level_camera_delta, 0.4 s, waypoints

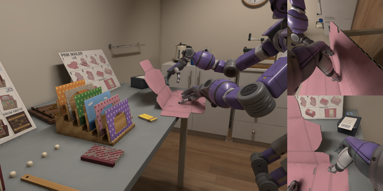R 189 276 1330, -8 80 -59, -85 26 46, 61, tips 15 9 125, 21 85 126, 4 86 125, -13 86 122. L 224 337 1110, -76 55 34, -36 7 -93, 83, tips 6 2 124, 15 -95 125, 3 -97 125, -12 -98 121. Base. Camera 1146, 0 27 96, 100 0 0

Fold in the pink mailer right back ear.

R497520484513489507496t500501500i500498500m500498500r500498500 L498515498496499498501t509501501i506499501m501499500r500500500 B500500500
